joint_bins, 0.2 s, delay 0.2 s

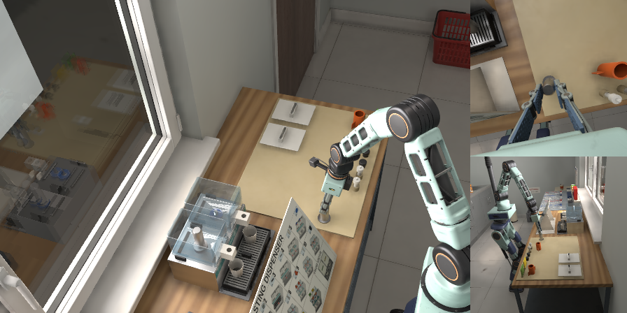R joints 40 37 4 115 10 21 -47, 427 -265 92, 17 0 -99, 1 -100 0, 29. Torso joints 416. Base. Camera 203 801 1583, 30 -59 -75, -93 -36 -8

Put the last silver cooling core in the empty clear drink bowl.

127 119 127 129 127 136 130 0 128 128 128 128
